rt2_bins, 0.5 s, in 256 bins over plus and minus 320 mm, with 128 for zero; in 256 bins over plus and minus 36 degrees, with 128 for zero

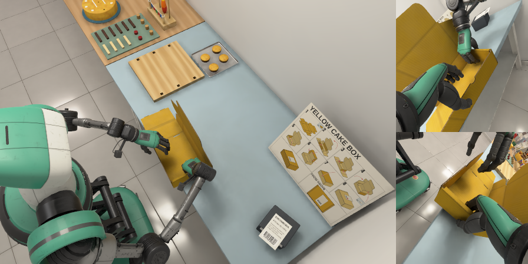R 500 -90 785, 3 -13 -99, -14 98 -14, 5, tips 17 40 124, 20 62 125, 4 59 125, -13 57 122, -27 58 109. L 414 60 851, 18 -11 -98, -83 52 -20, 62, tips 15 -9 124, 21 -87 125, 4 -86 125, -13 -86 122, -27 -85 110. Base. Camera 330 -482 1965, 22 43 -88, 88 -47 -1

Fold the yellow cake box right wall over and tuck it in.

0 128 128 128 128 128 130 255 128 128 128 128 128 128 128 128 128 128 128 128 128 128 128 120 150 119 139 146 94 90 128 128 128 128 128 128 128 128 128 128 128 128 128 128 128 128 128 128
